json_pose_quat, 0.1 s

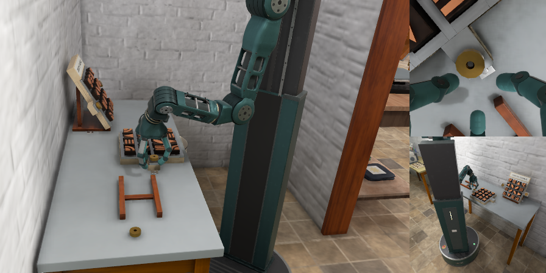R 322 -231 48, 0 0 -100, 40 91 0, 48, tips 0 -32 152, 28 16 153, -28 16 153. Base. Camera 1214 411 637, -81 -41 -41, -49 87 9
{"arm": {"position": [0.322, -0.231, 0.048], "rotation": [0.000, 0.206, 0.979, 0.002], "gripper": 0.048, "thumb": [0.000, -0.032, 0.152], "index": [0.028, 0.016, 0.153], "middle": [-0.028, 0.016, 0.153]}, "base": [0.000, 0.000, 0.000]}

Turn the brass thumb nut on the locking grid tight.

{"arm": {"position": [0.314, -0.229, 0.049], "index": [0.027, 0.016, 0.153]}, "base": [0.000, 0.000, 0.001]}
